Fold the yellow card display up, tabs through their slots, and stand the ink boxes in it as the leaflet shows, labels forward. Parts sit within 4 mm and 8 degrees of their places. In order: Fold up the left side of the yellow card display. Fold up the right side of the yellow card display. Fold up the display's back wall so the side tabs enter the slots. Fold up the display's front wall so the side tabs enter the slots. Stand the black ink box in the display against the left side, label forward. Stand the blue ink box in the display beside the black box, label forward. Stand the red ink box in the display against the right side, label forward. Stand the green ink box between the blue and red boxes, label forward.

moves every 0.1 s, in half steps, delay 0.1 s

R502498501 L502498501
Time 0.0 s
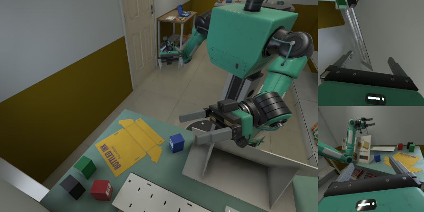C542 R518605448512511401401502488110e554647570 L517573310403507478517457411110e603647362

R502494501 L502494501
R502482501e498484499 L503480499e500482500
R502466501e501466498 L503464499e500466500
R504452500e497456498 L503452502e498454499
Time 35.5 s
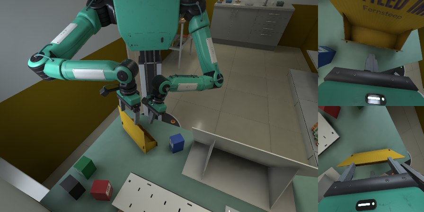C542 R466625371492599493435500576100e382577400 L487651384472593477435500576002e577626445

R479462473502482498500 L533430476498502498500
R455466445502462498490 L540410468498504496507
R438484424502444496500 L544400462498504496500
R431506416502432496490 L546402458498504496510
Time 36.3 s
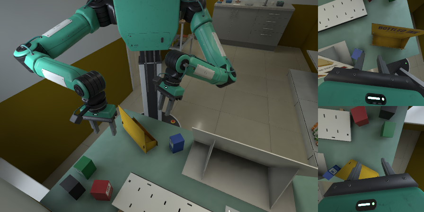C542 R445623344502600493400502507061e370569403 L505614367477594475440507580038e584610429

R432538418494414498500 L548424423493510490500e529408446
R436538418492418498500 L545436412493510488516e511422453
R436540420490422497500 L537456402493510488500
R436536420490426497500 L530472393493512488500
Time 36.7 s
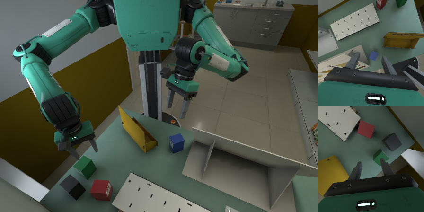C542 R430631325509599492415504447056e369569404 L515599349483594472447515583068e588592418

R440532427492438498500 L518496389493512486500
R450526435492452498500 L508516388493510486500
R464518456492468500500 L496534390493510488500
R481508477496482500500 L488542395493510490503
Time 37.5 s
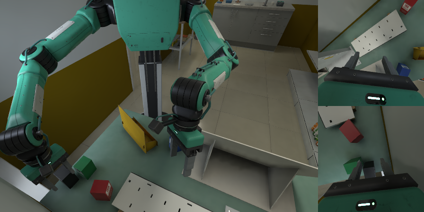C542 R416639307516598491450500414056e377571400 L514609305493595468462527589071e565575402

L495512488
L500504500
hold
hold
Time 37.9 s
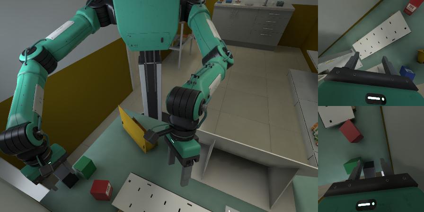C542 R416639307515598491449500414056e377571400 L512612300494594467464529589071e559574400

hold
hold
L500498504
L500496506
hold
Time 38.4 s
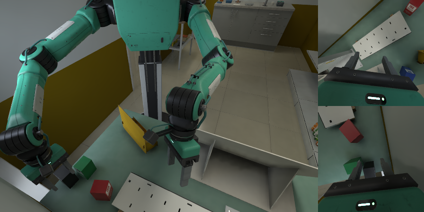C542 R416639307515598491449500414056e377571400 L512612300494594467464529589071e559574400

hold
hold
R491500514500500500509
R478502527500500500525
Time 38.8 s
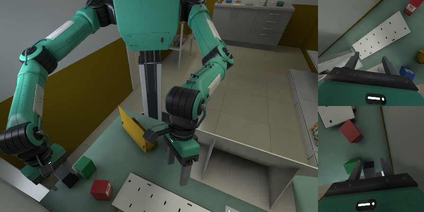C542 R416639307515598491449500414056e377571400 L512612301494594467464529589071e559574400

R462504542 L502498504
R453506552500500500506
R455516550
R466526538500498500493
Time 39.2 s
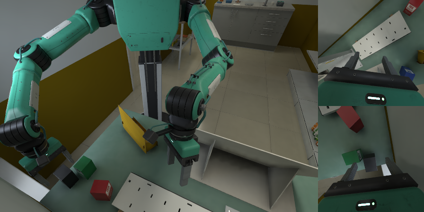C542 R407641316515598491449500414087e367572406 L512612301494594467464529589071e559574400

R483536521
R498540508500500500496
R504534504
R502524504
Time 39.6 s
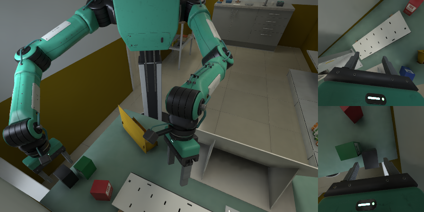C542 R404649320515598491450500414076e363575410 L512612301494594467464529589071e559574401

R500510502
hold
hold
hold
hold
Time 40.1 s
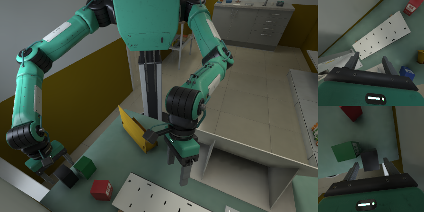C542 R404652320515598491450500414076e364576410 L512612301494594467464529589071e559574401

hold
R504496504
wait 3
R502496502500500500460
R502496502500500500460
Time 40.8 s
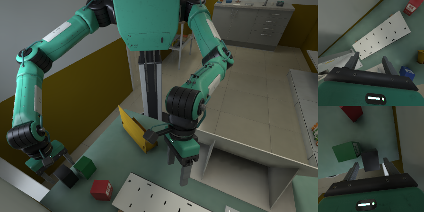C542 R404652320515598491450500414076e364576410 L512612301494594467464529589071e559574401

R502496502500500500460
R502498502500500502460
R502498502500500502490
R502498504500500500490
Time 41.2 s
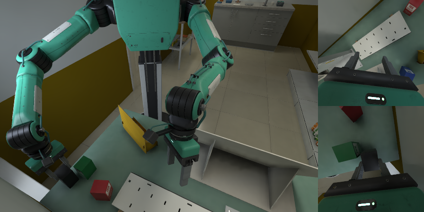C542 R404651320515598491450500414044e364576410 L512612301494594467464529589071e559574401

R502486502500500500490
R502462500500502500500
R507432490500508500500
R513406479500516502500
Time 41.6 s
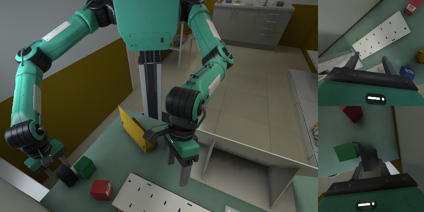C542 R404648319515599492449500414044e363575410 L512612300494594467464529589071e559574400

R525394475502524502500
R537392478504528502500
R551396489502532502500
R564402500502536504500
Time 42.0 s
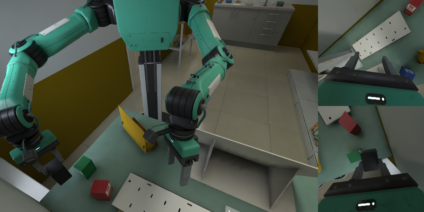C542 R407630315513599491438501422044e365566406 L512612301494594467464529589071e560574401

R574410510502538504500
R581420519502540502500
R589428527502542502500
R592438533500542502500
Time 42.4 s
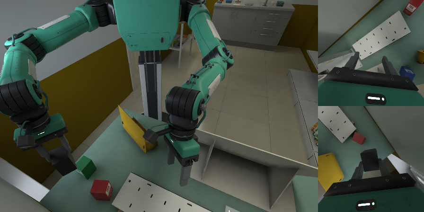C542 R423609316507599489417500445044e370559401 L512612301494594467464529589071e559574401

R596448539500542504500
R598456545500542504500
R601464550500544502500e552482473
R601474554498544502500
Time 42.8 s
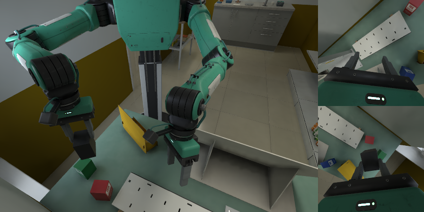C542 R443597324501599488404498473044e378555396 L512612301494594467464529589071e559574401

R599482558498544502500
R599488560498544502500
R597498561496542502500
R594508567496544502500
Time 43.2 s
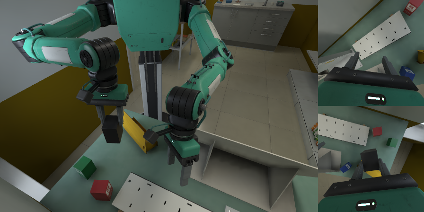C542 R465594335496599487400496506044e389553391 L512612301494594467464529589071e559574400

R588518569496544502500
R584526569494542502500
R578538570494542502500e561504489
R570552572494542500500e561506491
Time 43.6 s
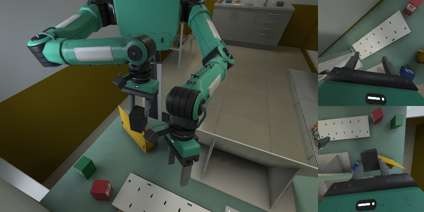C542 R484598349490598486408496538044e403556388 L512612301494594467464529589071e559574400

R556562571494540500500
R542576570494538502500
R527582562494534502500
R511584553494528500500
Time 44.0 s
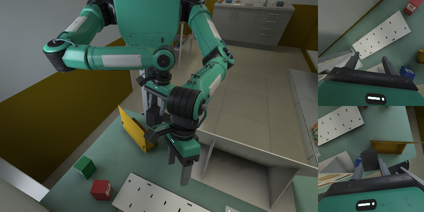C542 R496609363485598485421497561044e414561387 L512612301494594467464529589071e559574400

R500572538494520500500
R497548526496514500500
R497524514
R498508506500502500500
